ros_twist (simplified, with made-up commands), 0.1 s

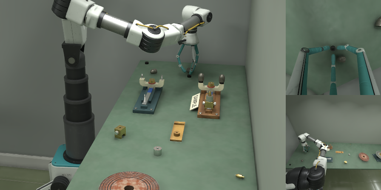R 571 62 33, 0 0 -100, -30 95 0, 30, tips 0 -22 199, 19 11 199, -18 10 199. Base. Camera 481 -2004 795, -6 91 -40, 100 7 -1

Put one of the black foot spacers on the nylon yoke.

twist: {linear: {x: 0.000, y: 0.000, z: 0.000}, angular: {x: 0.00, y: 0.04, z: -0.03}}
gripper: {position: 0.031}
thumb: {thumb_x: 0.000, thumb_y: 0.000, thumb_z: 0.000}
index: {index_x: 0.000, index_y: 0.000, index_z: 0.000}
middle: {middle_x: 0.000, middle_y: 0.000, middle_z: 0.000}
cmd_vel: {linear: {x: 0.000, y: 0.000}, angular: {z: 0.00}}
